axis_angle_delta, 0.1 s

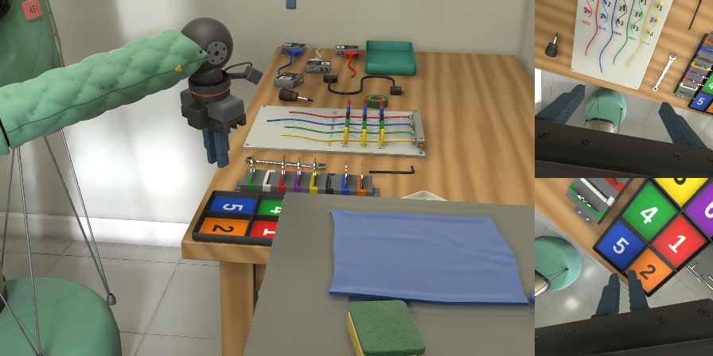R 630 -507 117, 6 15 -99, 77 -64 -5, 14. L 741 -75 318, 0 0 -100, 0 -100 0, 110. Camera 790 -1730 606, -6 92 -39, 100 6 1

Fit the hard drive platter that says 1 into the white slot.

right position: 2.9 3.7 0.0; rotation: 0.11 -0.12 0.99 9.6
left position: 0.0 0.0 0.0
